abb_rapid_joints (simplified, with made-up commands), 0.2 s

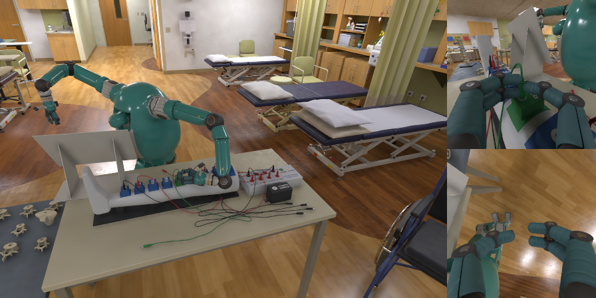R joints 115 97 -98 120 -71 82 -48, 369 -343 258, -1 2 -100, 0 -100 -2, 19, tips 0 -18 130, 12 17 131, -12 18 130. L joints -37 88 -12 71 15 104 122, 175 514 175, 44 -90 2, -89 -44 -9, 2, tips 0 11 129, 12 -8 130, -12 -9 130. Torso joints 475. Base. Camera 866 1335 912, -69 -54 -49, -63 78 2
T_ROB_R: MoveAbsJ [114.6,97.3,-98.4,119.8,-71.3,82.4,-48.1], v10, fine, tool0;
T_ROB_R: g_MoveTo 18.5;
T_ROB_R: Set_thumb [0.0,-18.2,129.7];
T_ROB_R: Set_index [11.5,17.1,130.8];
T_ROB_R: Set_middle [-11.5,17.7,130.4];
T_ROB_L: MoveAbsJ [-36.6,87.7,-12.4,70.9,15.3,103.9,122.2], v10, fine, tool0;
T_ROB_L: g_MoveTo 2.1;
T_ROB_L: Set_thumb [0.0,10.9,129.2];
T_ROB_L: Set_index [11.5,-8.0,130.1];
T_ROB_L: Set_middle [-11.5,-8.6,130.2];
Set_torso [475.4];
Set_base [0.0,0.0,0.0];

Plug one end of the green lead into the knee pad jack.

T_ROB_R: MoveAbsJ [114.8,97.4,-98.3,119.9,-71.2,82.7,-47.9], v10, fine, tool0;
T_ROB_R: g_MoveTo 18.8;
T_ROB_R: Set_thumb [0.0,-19.0,129.7];
T_ROB_R: Set_index [11.5,16.8,130.8];
T_ROB_R: Set_middle [-11.5,17.6,130.5];
T_ROB_L: MoveAbsJ [-36.9,87.8,-12.3,70.9,15.3,103.6,122.1], v20, fine, tool0;
T_ROB_L: g_MoveTo 0.0;
T_ROB_L: Set_thumb [0.0,-2.1,119.6];
T_ROB_L: Set_index [11.5,2.0,123.3];
T_ROB_L: Set_middle [-11.5,2.1,123.1];
Set_base [-0.1,0.1,0.0];
